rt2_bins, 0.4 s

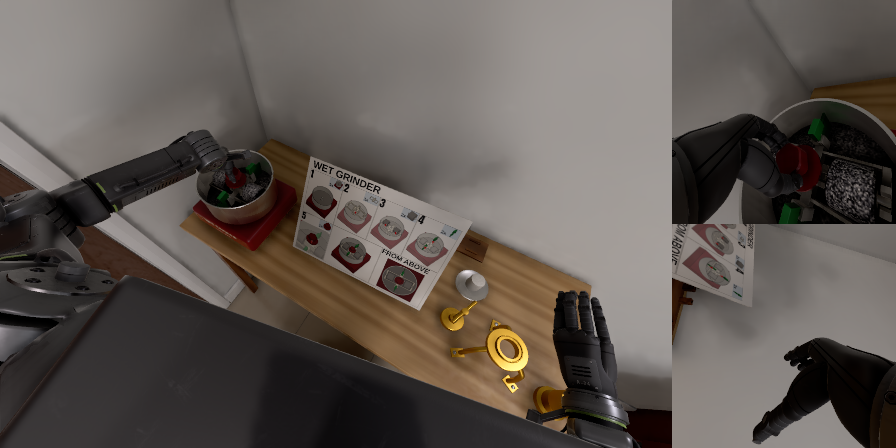R 328 -328 304, 79 -46 -40, 61 61 51, 81, tips 13 -10 103, 18 89 104, 3 90 105, -11 90 102, -24 88 86. L 511 465 196, 2 -2 -100, -76 -65 0, 32, tips 13 -16 104, 20 -61 105, 5 -60 105, -8 -35 47, -18 -35 43. Base. Head 19 59. Camera 115 23 776, 49 16 -86, 32 -95 0

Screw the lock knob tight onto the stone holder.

0 128 128 128 128 128 128 0 128 128 128 128 128 128 128 128 128 128 128 128 128 128 128 129 128 121 128 128 98 201 128 128 128 128 128 128 128 128 128 128 128 128 128 128 128 128 128 128 128 128
